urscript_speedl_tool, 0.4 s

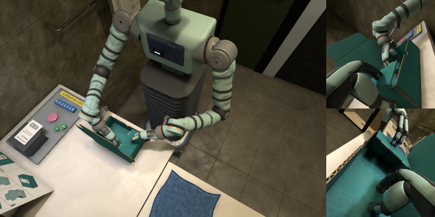R -277 922 340, 0 100 -1, 69 0 -72, 30, tips 12 18 104, 18 61 105, 4 61 105. L -130 865 314, -45 89 -8, 88 46 15, 58, tips 13 -5 105, 18 -76 105, 4 -76 105. Base. Camera 1757, -2 87 49, 100 2 0

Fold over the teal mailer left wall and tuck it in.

speedl(in_tool([0.000, -0.001, 0.000, 0.00, 0.00, 0.00]), a=5) # right
rq_move(159) # right
set_thumb([0.000, 0.000, 0.000]) # right
set_index([0.000, 0.000, 0.000]) # right
set_middle([0.000, 0.000, 0.000]) # right
speedl(in_tool([0.005, 0.008, 0.058, -0.07, -0.43, 0.22]), a=5) # left
rq_move(100) # left
set_thumb([0.000, -0.019, 0.000]) # left
set_index([0.000, 0.013, 0.000]) # left
set_middle([0.000, 0.005, 0.000]) # left
set_base([0.000, 0.000, 0.000])
